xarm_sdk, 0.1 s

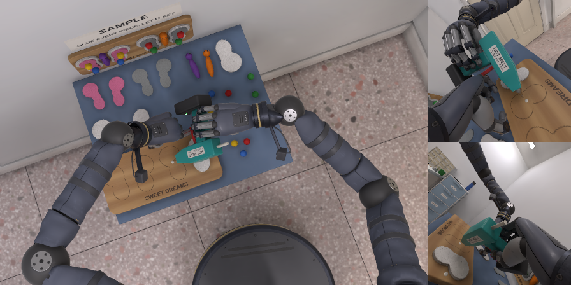R 534 142 903, 11 71 -69, -15 70 70, 22, tips 16 27 124, 22 64 125, 4 63 125, -12 63 122, -27 61 109. L 530 228 826, -1 0 -100, -22 97 0, 30, tips 16 -16 107, 16 -77 107, 6 -43 74, -9 -40 66, -21 -39 59. Base. Camera 318 136 2164, 14 -2 -99, -13 -99 0
right.set_servo_cartesian([534.0, 142.3, 903.3, 134.7, 10.4, -178.5])
right.set_gripper_position(195)
right.move_thumb(15.5, 26.6, 124.2)
right.move_index(22.4, 63.8, 125.2)
right.move_middle(4.3, 63.3, 124.9)
right.move_ring(-12.1, 62.7, 121.8)
right.move_little(-27.1, 60.9, 108.5)
left.set_servo_cartesian([530.3, 227.6, 826.1, -179.8, -0.4, -167.1])
left.set_gripper_position(261)
left.move_thumb(15.9, -15.8, 106.9)
left.move_index(16.0, -77.2, 107.5)
left.move_middle(6.3, -43.4, 73.8)
left.move_ring(-9.5, -40.3, 65.8)
left.move_little(-21.3, -39.3, 59.4)
base.move(0.0, 0.0, 0.0)

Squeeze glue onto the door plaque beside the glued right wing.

right.set_servo_cartesian([522.4, 114.5, 925.2, 134.7, 10.4, -178.4])
right.set_gripper_position(61)
right.move_thumb(15.4, 59.7, 111.2)
right.move_index(21.1, 48.7, 120.2)
right.move_middle(4.4, 54.6, 121.0)
right.move_ring(-11.9, 59.8, 121.0)
right.move_little(-26.5, 58.8, 107.8)
left.set_servo_cartesian([534.7, 231.8, 829.3, -179.7, -0.2, -165.3])
left.set_gripper_position(315)
left.move_thumb(14.9, -12.8, 109.9)
left.move_index(14.5, -84.0, 111.4)
left.move_middle(6.3, -43.4, 73.9)
left.move_ring(-9.5, -40.3, 65.9)
left.move_little(-20.9, -39.2, 59.3)
